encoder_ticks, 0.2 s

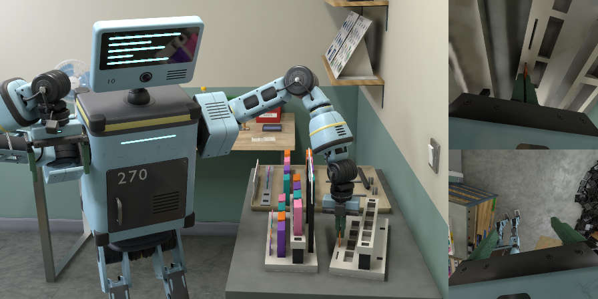R joints 134 56 -84 106 116 -115 57, 380 -299 410, 0 -1 -100, 0 -100 1, 110. L joints -28 136 -15 100 -42 31 -48, 376 531 63, -1 1 -100, 67 74 0, 2. Torso joints 490. Base. Camera 1707 -473 833, -87 40 -28, 42 91 -3
3574,2688,1097,3255,3373,743,2691,110,1727,3592,1882,3184,1576,2400,1502,2,490,0,0,2048

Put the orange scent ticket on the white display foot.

3574,2688,1097,3255,3373,743,2691,110,1716,3590,1887,3181,1574,2395,1503,0,490,0,0,2048
